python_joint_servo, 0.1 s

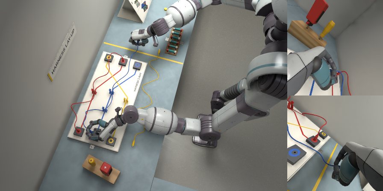R joints 57 40 -65 104 19 -72 57, 709 -135 48, 7 -10 -99, 100 5 6, 0, tips 23 47 133, 27 67 136, 8 54 83. L joints 26 12 6 87 -39 -45 141, 811 504 87, 97 4 -26, 9 -98 18, 0, tips 22 -48 133, 28 -65 136, 9 -56 78. Torso joints 545. Base. Camera 453 852 1495, 8 -41 -91, -96 -27 4
right.servo_j([0.996, 0.690, -1.133, 1.813, 0.340, -1.260, 0.995])
right.gripper.move(0.000)
right.move_thumb(0.023, 0.047, 0.133)
right.move_index(0.027, 0.067, 0.136)
right.move_middle(0.008, 0.054, 0.083)
left.servo_j([0.447, 0.212, 0.110, 1.513, -0.674, -0.783, 2.457])
left.gripper.move(0.000)
left.move_thumb(0.022, -0.048, 0.133)
left.move_index(0.028, -0.065, 0.136)
left.move_middle(0.009, -0.056, 0.078)
torso.move(0.545)
base.move(0.000, 0.000, 0.000)

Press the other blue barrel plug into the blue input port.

right.servo_j([1.035, 0.704, -1.129, 1.852, 0.382, -1.305, 0.989])
right.move_thumb(0.024, 0.051, 0.132)
right.move_index(0.028, 0.062, 0.134)
right.move_middle(0.008, 0.054, 0.084)
left.servo_j([0.448, 0.212, 0.110, 1.514, -0.673, -0.784, 2.456])
left.move_thumb(0.025, -0.058, 0.129)
left.move_index(0.029, -0.055, 0.130)
left.move_middle(0.009, -0.056, 0.079)
